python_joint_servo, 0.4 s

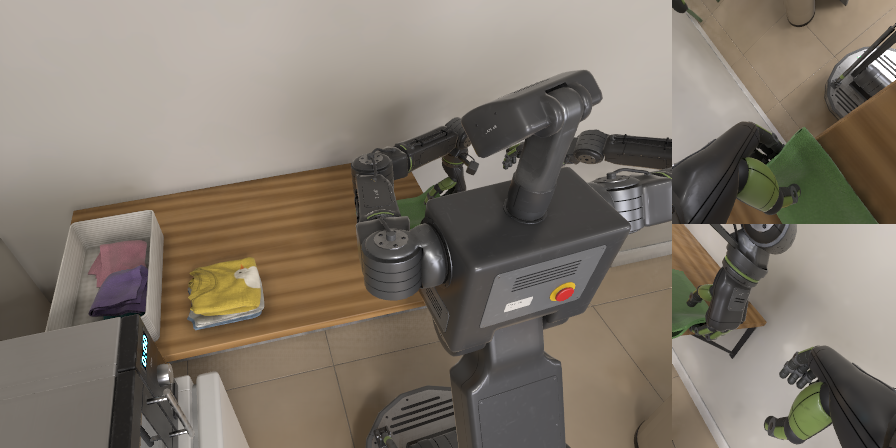R joints 56 93 -73 129 54 -27 34, 418 -314 1001, 24 10 -97, 90 36 26, 53, tips 15 13 125, 21 81 125, 4 80 125, -12 81 122, -28 83 110. L joints 78 -10 -89 61 76 -90 -23, 441 -85 934, 5 65 -76, 7 76 65, 29, tips 15 -23 125, 21 -66 125, 4 -68 125, -13 -66 122, -28 -64 109. Torso joints 478. Base. Camera -444 442 1863, 68 -19 -71, -29 -95 -3
right.servo_j([0.983, 1.631, -1.282, 2.251, 0.938, -0.470, 0.585])
right.gripper.move(0.053)
right.move_thumb(0.015, 0.013, 0.125)
right.move_index(0.021, 0.081, 0.125)
right.move_middle(0.004, 0.080, 0.125)
right.move_ring(-0.012, 0.081, 0.122)
right.move_little(-0.028, 0.083, 0.110)
left.servo_j([1.356, -0.183, -1.549, 1.072, 1.334, -1.577, -0.401])
left.gripper.move(0.029)
left.move_thumb(0.015, -0.023, 0.125)
left.move_index(0.021, -0.066, 0.125)
left.move_middle(0.004, -0.068, 0.125)
left.move_ring(-0.013, -0.066, 0.122)
left.move_little(-0.028, -0.064, 0.109)
torso.move(0.478)
base.move(0.000, 0.000, 0.000)

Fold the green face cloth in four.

right.move_ring(-0.013, 0.080, 0.122)
left.servo_j([1.348, -0.202, -1.553, 1.048, 1.328, -1.569, -0.406])
left.gripper.move(0.013)
left.move_thumb(0.015, -0.032, 0.125)
left.move_index(0.021, -0.057, 0.125)
left.move_middle(0.004, -0.061, 0.125)
left.move_ring(-0.013, -0.058, 0.122)
left.move_little(-0.027, -0.056, 0.109)
